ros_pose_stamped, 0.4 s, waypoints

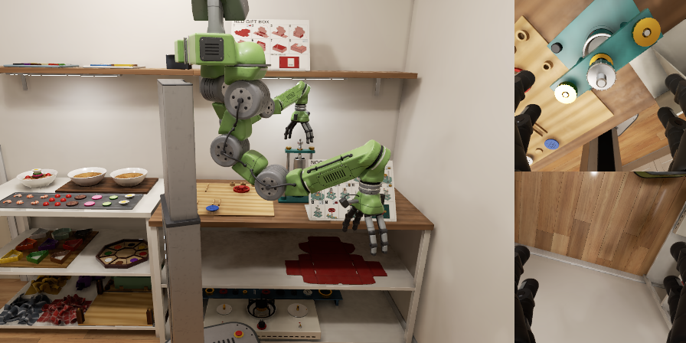R 379 -422 1014, 0 0 -100, 0 100 0, 126, tips 18 -74 147, 18 74 147, -18 74 147, -18 -74 147. L 568 462 1119, -1 0 -100, 53 -85 -1, 122, tips 19 69 147, 18 -69 147, -18 -69 146, -18 69 147. Base. Camera -233 -1230 1522, 31 90 -30, 95 -32 1
right_pose: {position: {x: 0.3788, y: -0.4224, z: 1.0143}, orientation: {x: 0.000, y: -1.000, z: 0.000, w: 0.001}}
right_gripper: {position: 0.1261}
right_thumb: {thumb_x: 0.0184, thumb_y: -0.0738, thumb_z: 0.1467}
right_index: {index_x: 0.0184, index_y: 0.0737, index_z: 0.1467}
right_middle: {middle_x: -0.0184, middle_y: 0.0737, middle_z: 0.1467}
right_ring: {ring_x: -0.0184, ring_y: -0.0737, ring_z: 0.1467}
left_pose: {position: {x: 0.5676, y: 0.4620, z: 1.1191}, orientation: {x: -0.961, y: -0.275, z: 0.005, w: 0.002}}
left_gripper: {position: 0.1216}
left_thumb: {thumb_x: 0.0186, thumb_y: 0.0686, thumb_z: 0.1469}
left_index: {index_x: 0.0184, index_y: -0.0690, index_z: 0.1466}
left_middle: {middle_x: -0.0184, middle_y: -0.0693, middle_z: 0.1465}
left_ring: {ring_x: -0.0184, ring_y: 0.0689, ring_z: 0.1465}
base: {forward: 0.0000, left: 0.0000, turn_left: 0.000}

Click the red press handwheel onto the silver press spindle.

right_pose: {position: {x: 0.3785, y: -0.4226, z: 1.0143}, orientation: {x: 0.000, y: -1.000, z: 0.000, w: 0.001}}
left_pose: {position: {x: 0.5208, y: 0.4915, z: 1.1420}, orientation: {x: -0.947, y: -0.321, z: 0.005, w: 0.002}}
left_index: {index_x: 0.0184, index_y: -0.0686, index_z: 0.1463}
left_middle: {middle_x: -0.0184, middle_y: -0.0690, middle_z: 0.1459}
left_ring: {ring_x: -0.0184, ring_y: 0.0685, ring_z: 0.1461}
base: {forward: 0.0000, left: -0.0001, turn_left: 0.000}
